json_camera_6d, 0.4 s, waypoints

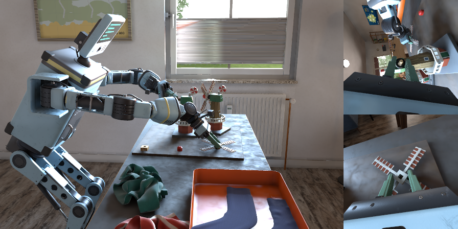R 213 136 1582, 69 72 7, -15 24 -96, 38. L 18 -79 1764, 61 45 -65, 6 79 60, 24. Base. Camera 573, -1 -97 -26
{"right": {"position": [0.213, 0.136, 1.582], "rotation": [0.707, -0.650, -0.280, -0.154, 0.244, -0.957], "gripper": 0.038}, "left": {"position": [0.018, -0.079, 1.764], "rotation": [-0.787, 0.408, -0.462, 0.057, 0.794, 0.605], "gripper": 0.024}, "base": [0.000, 0.000, 0.000]}

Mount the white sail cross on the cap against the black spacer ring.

{"right": {"position": [0.213, 0.136, 1.583], "rotation": [0.705, -0.652, -0.280, -0.153, 0.245, -0.957], "gripper": 0.024}, "left": {"position": [0.027, -0.079, 1.763], "rotation": [-0.787, 0.408, -0.462, 0.057, 0.794, 0.605], "gripper": 0.009}, "base": [0.000, 0.000, 0.000]}
